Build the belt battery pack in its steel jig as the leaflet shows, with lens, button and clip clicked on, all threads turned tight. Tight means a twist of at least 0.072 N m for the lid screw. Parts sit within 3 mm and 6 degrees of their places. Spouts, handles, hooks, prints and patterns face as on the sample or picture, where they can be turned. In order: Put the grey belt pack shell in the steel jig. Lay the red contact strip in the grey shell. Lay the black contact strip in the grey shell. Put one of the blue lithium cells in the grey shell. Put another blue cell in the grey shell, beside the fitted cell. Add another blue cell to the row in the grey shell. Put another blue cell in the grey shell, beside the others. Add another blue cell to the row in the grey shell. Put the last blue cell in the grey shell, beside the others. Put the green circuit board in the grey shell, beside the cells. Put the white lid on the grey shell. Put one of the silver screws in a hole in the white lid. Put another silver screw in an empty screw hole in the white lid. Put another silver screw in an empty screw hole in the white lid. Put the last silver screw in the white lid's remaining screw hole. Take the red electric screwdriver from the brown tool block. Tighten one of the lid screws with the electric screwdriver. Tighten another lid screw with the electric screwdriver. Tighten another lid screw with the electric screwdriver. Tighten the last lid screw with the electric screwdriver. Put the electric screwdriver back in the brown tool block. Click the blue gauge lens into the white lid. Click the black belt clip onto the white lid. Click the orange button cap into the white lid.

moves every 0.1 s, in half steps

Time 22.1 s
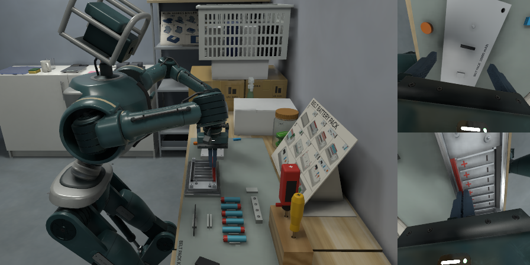C523 R508649523500600500400500502002e505569451 L512652583500600500600500494110e458577631

R498510499
R500512500500500500500
R500512500
R500514500
R500512500
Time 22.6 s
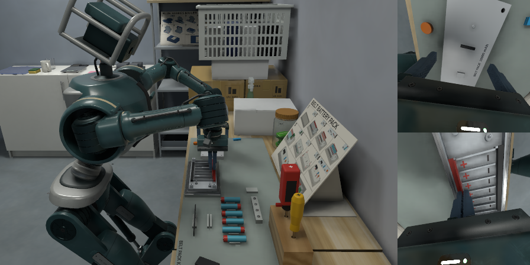C523 R508652523499600500400499502002e506571452 L512652583500600500600500494110e458577631

R500514500e499500504
R498514499
R498512499
R500500500
hold
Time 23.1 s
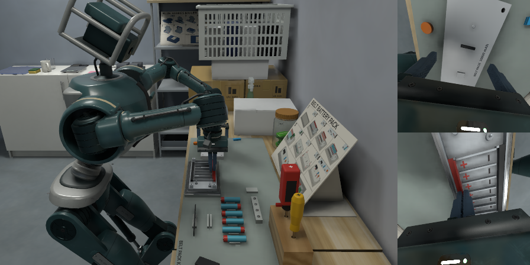C523 R508653523499600500400499502002e506570452 L512652583500600500600500494110e458577631

hold
hold
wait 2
R500500500500500500511
hold
hold
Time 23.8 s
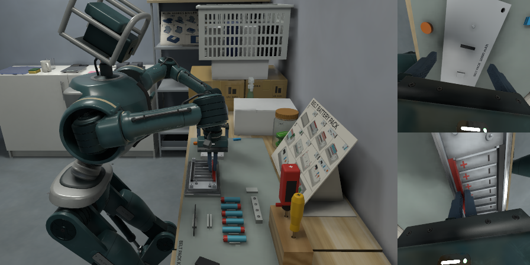C523 R508653523499600500400499502011e506570452 L512652583500600500600500494110e458577631

R498500499
hold
hold
hold
R502490501
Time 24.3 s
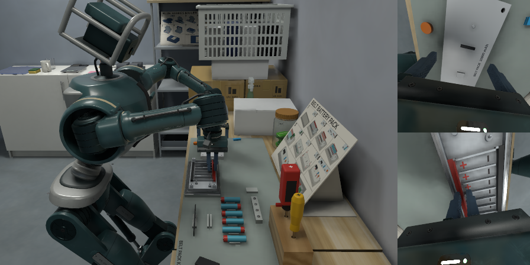C523 R508653523499600500400499502013e506570452 L512652583500600500600500494110e458577631

R500478497
R497470480
R490468459
R484478432
R481492413
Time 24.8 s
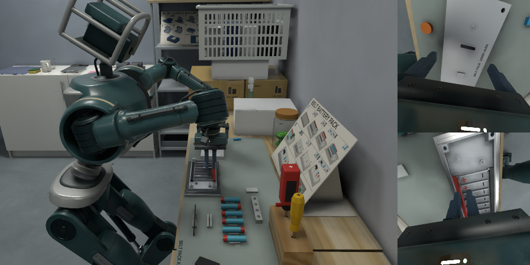C523 R505646511499600500400499502013e505565442 L512652583500600500600500494110e458577631

R479498405
R479500405
R479500405
R481502403e470490408
R479502405e462488412
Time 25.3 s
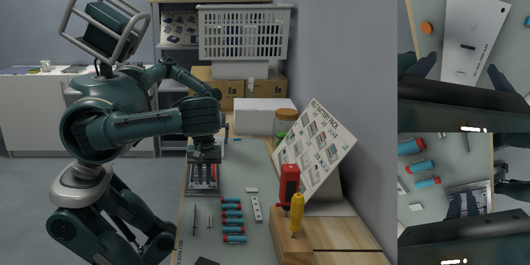C523 R500646484499600501400499502013e499562417 L512652583500600500600500494110e458577631

R479500405500500500500e454492409
R479500405e446498407
R479502405
R480508407
R480514415
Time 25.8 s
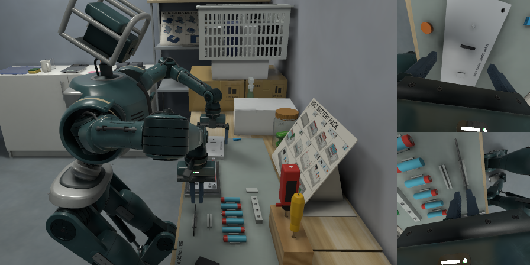C523 R495647458500600501400500502013e483562391 L512652583500600500600500494110e458577631

R485526445
R495532479
R501522496
hold
hold
R500506500
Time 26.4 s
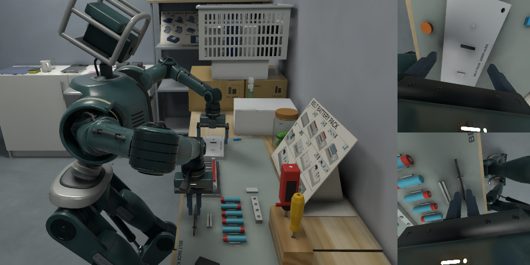C523 R494652453500600501400500502013e478567385 L512652583500600500600500494110e458577631

R501512498
R501516498
R500516500
R500514500e503518500
R500512500e501524498
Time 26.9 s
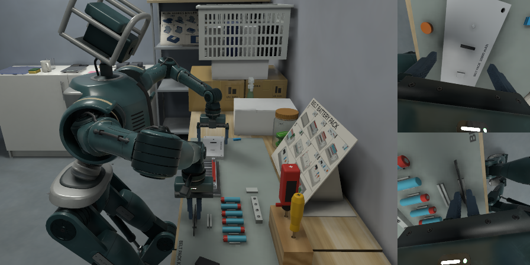C523 R494655453500600500400500502013e479569386 L512652583500600500600500494110e458577631

R500508500
hold
hold
R500500500498500499487
hold
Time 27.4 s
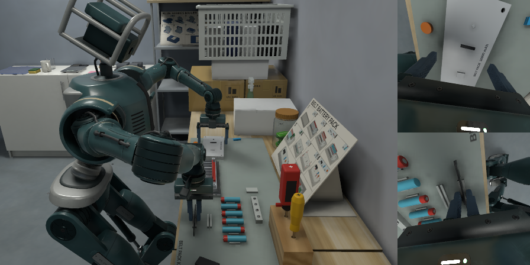C523 R494657453500600500400500502008e479571385 L512652583500600500600500494110e458577631

hold
hold
hold
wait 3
R500488500
R500474500
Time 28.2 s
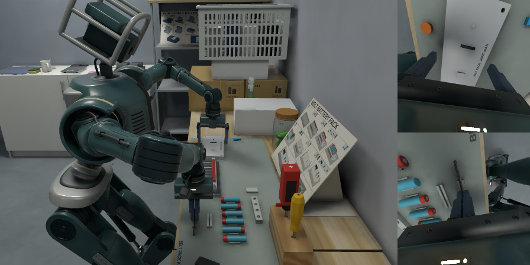C523 R494656453500600500400500502002e479571385 L512652583500600500600500494110e458577631

R499456504
R500444514
R499450546
R499462578e559468566
R498480596e572472588
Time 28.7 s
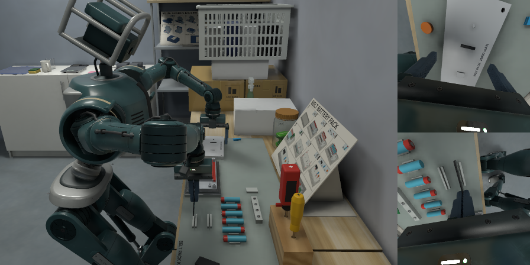C523 R493644463500600499400500502002e484564392 L512652583500600500600500494110e458577631

R496492603e570484599
R495500604502500501500e562494603
R498500604e552498603
R499500602e542502603
R497502601e533506602
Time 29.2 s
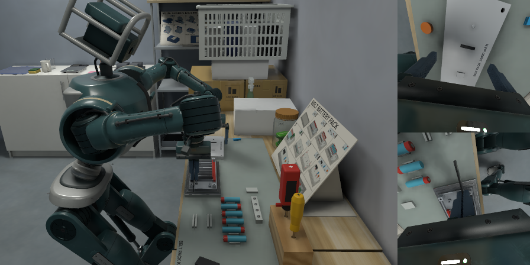C523 R492643491499600499400499502002e501561421 L512652583500600500600500494110e458577631

R498500604e525506603
R497500601
R497506601
R498512596
R498524562
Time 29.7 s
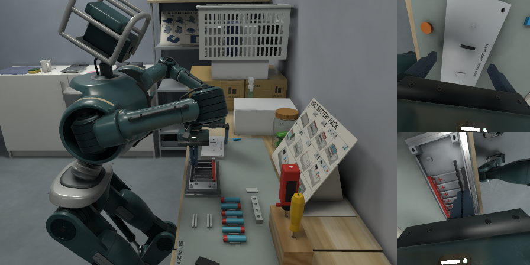C523 R491644519499600499400499502002e505565449 L512652583500600500600500494110e458577631

R499530526
R501522506
hold
hold
hold
hold
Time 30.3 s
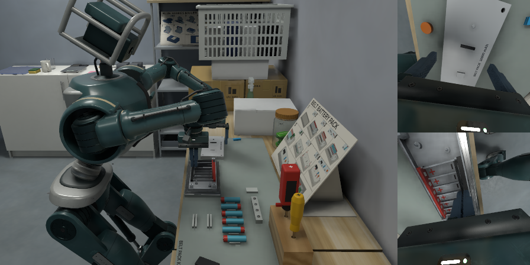C523 R491648523499600500400499502002e505568453 L512652583500600500600500494110e458577631

hold
R500504500
R500510500
R500512500
R500512500
R500510500
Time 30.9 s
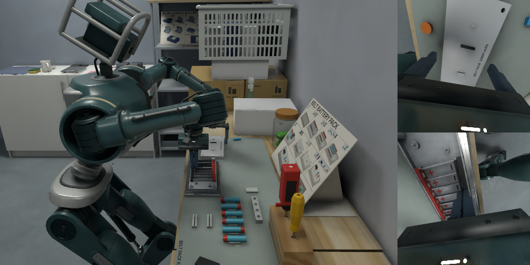C523 R491650523499600500400499502002e505569453 L512652583500600500600500494110e458577631

R500510500
R500512500
R500514500
R500514500
R500512500
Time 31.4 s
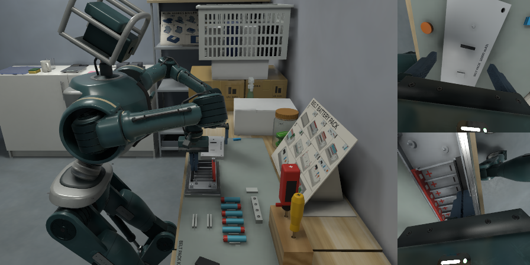C523 R491653523499600500400499502002e505570454 L512652583500600500600500494110e458577631

R500512500
R500500500
hold
hold
hold
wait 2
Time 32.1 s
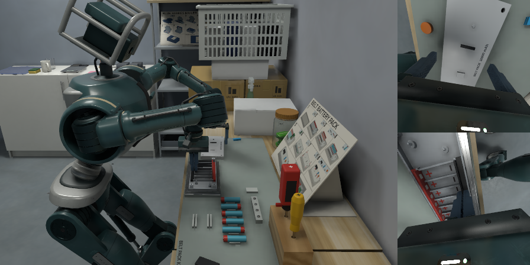C523 R491653523499600500400499502002e505570454 L512652583500600500600500494110e458577631

R500500500500500500511
hold
hold
hold
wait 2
R500488500
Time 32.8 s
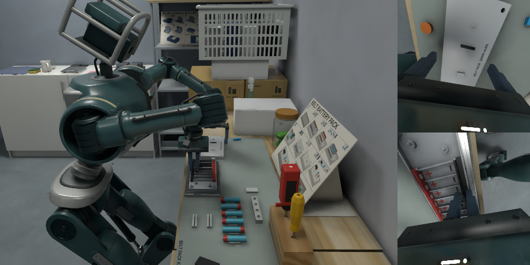C523 R491653523499600500400499502013e505570454 L512652583500600500600500494110e458577631

R502476497500496500500
R515468479500482500500
R531470456500464500513
R546480435500440500500
R556492422499422502500
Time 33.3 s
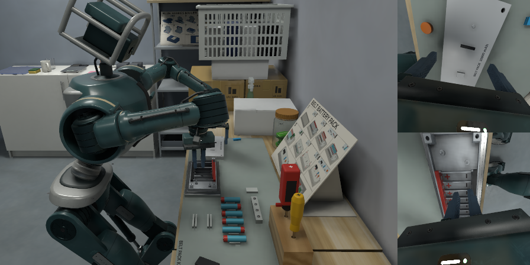C523 R497646514500600500403500475022e505567443 L512652583500600500600500494110e458577631

R563498415499414502500
R561500414500412500500
R560502415500412500500
R559502417499414502500
R559508417499412502500
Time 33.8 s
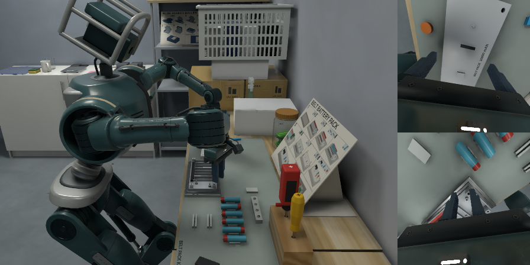C523 R514646491499600501453500412026e502570418 L512652583500600500600500494110e458577631

R553516425500418500500e479510443
R536528449498440499500
R515534479498466499500
R503524495500484500500
hold
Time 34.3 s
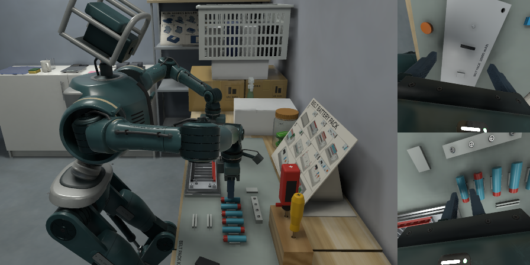C523 R522652479499600501498501400026e499574411 L512652583500600500600500494110e458577631

hold
hold
R502500501
hold
R499506502498500499500
R499514502
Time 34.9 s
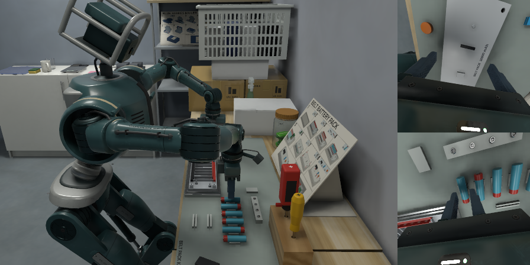C523 R523652479500600501499501400026e499574411 L512652583500600500600500494110e458577631

R499518502
R500518500
R500518500
R500514500
hold
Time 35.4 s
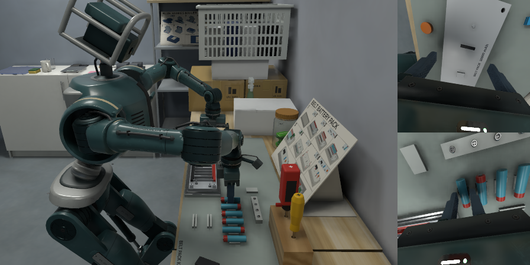C523 R522657480500600500499500400026e500577412 L512652583500600500600500494110e458577631

R500502500
R500500500500500500485
hold
hold
R500500500
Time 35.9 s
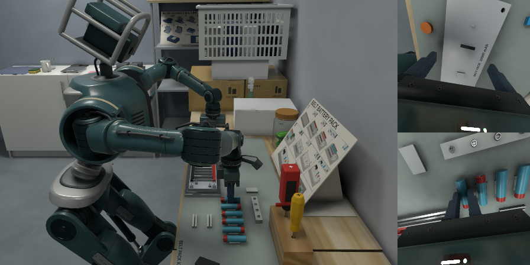C523 R522658480500600500499500400017e500577412 L512652583500600500600500494110e458577631

hold
hold
R500488500
R500474500500504500500
R499458504500518500500
R497448510500536500500
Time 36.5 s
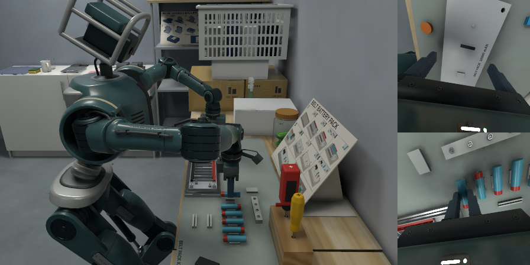C523 R522651480500600500489500401017e499574411 L512652583500600500600500494110e458577631

R490452525500564500500
R483462542500586497500e510470534
R478478555500594497500e515476548
R476490561501594498500e516486553
R477498560501594498500e514488556
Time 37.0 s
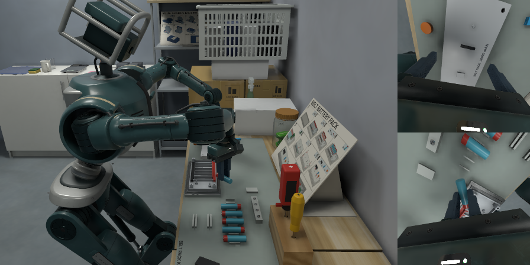C523 R517644493500600499420500440017e502568421 L512652583500600500600500494110e458576631

R477498560501596498500
R476500561503596500500
R476500561503594500500
R476500561500594500500
R475500563500596500500e503488566
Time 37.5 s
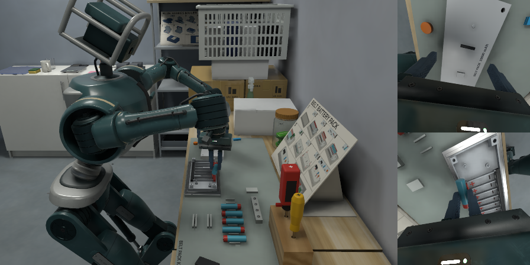C523 R510644510499600499404499526017e505566437 L512652583500600500600500494110e458577631

R475500563501596498500e499486563
R476500561501596498500e496488564
R476500561501596498500
R475500563503598500500
R476500561503596500500
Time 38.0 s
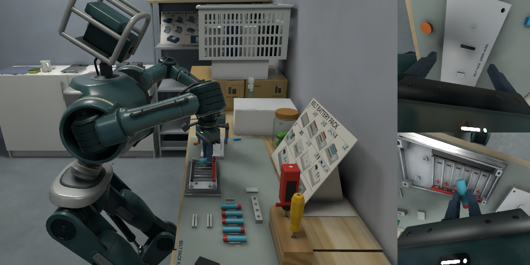C523 R503644528499600500462499593017e504563455 L512652583500600500600500494110e458577631

R478504558503590500500
R482514546500562500500
R489522529500532500500
R495516514
hold
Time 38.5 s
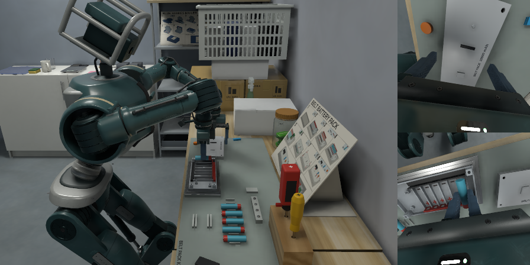C523 R499647537499600501501499600017e502564466 L512652583500600500600500494110e458577631

R500498500500500500500
hold
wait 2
R500506500
R500514500
R498518499
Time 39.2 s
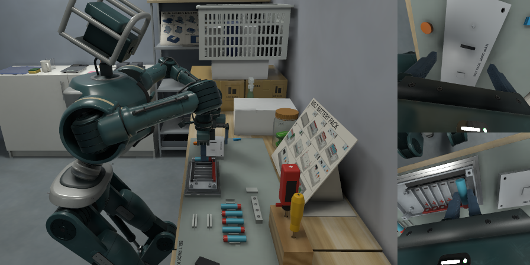C523 R499649537499600501501499600017e502565466 L512652583500600500600500494110e458577631

R498518499
R500520500
R500520500
R500512500
hold
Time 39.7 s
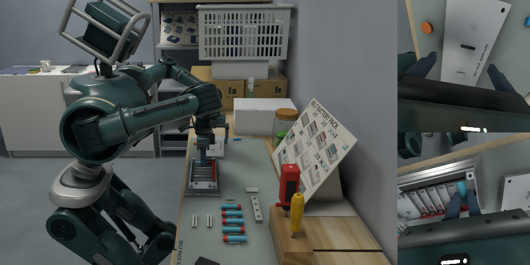C523 R499653536499600501501499600017e502567467 L512652583500600500600500494110e458577631

hold
R500500500500500500510
R500500500500500500505
hold
hold
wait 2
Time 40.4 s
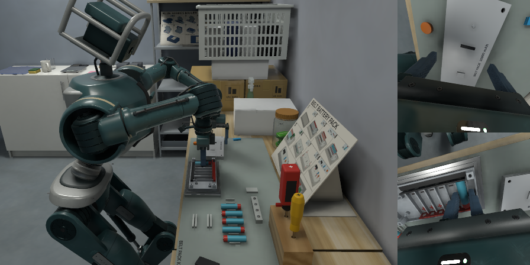C523 R499653537499600501501499600022e502567467 L512652583500600500600500494110e458577631

R500490500
R500478497
R506468482
R514466463500500500504
R522476437
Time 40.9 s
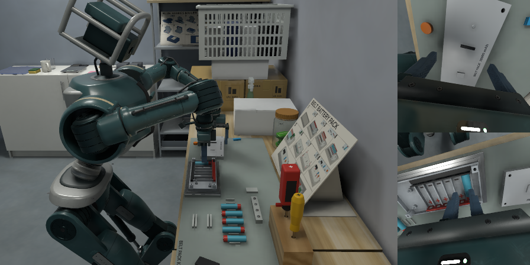C523 R501647532499600501501499600024e502563462 L512652583500600500600500494110e458577631

R527488416
R530496406
R531500404
R532500407
R532500407e490490417
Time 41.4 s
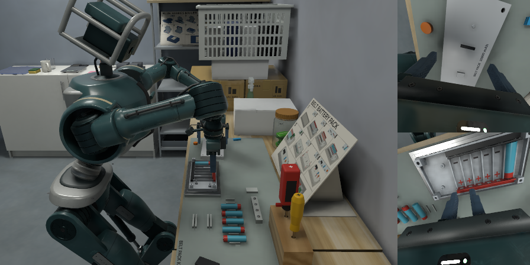C523 R509646507499600501501499600026e504560438 L512652583500600500600500494110e458577631

R530500409e487492422
R532502407e482496421
R532500407
R532502407
R529510410
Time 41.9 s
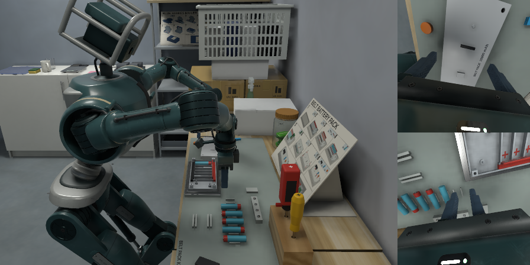C523 R518646482499600501501499600026e498559416 L512652583500600500600500494110e458577631

R527518416
R518528447
R507532480
R502522497
hold
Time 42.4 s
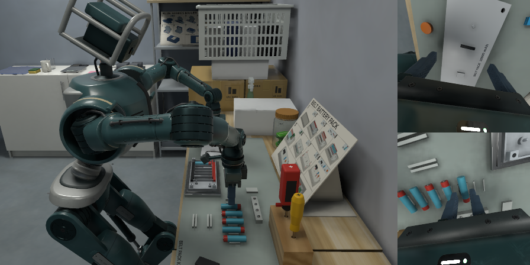C523 R522652470499600501501499600026e495563407 L512652583500600500600500494110e458577631

hold
hold
R500506500
R500512500498500499500
R502518501
R502520501
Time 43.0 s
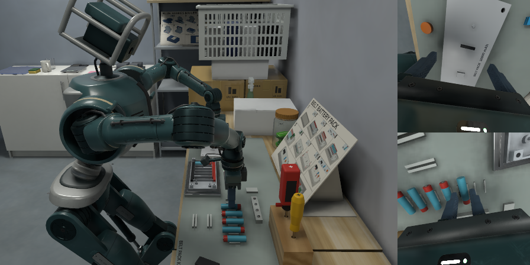C523 R523655470500600500501500600026e496565408 L512652583500600500600500494110e458577631

R500518500
R500514500
R500508500
hold
hold
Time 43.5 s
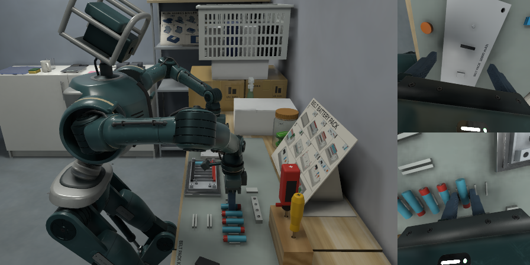C523 R523658470500600500501500600026e497566409 L512652583500600500600500494110e458577631

R500500500500500500485
hold
hold
hold
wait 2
R499488502
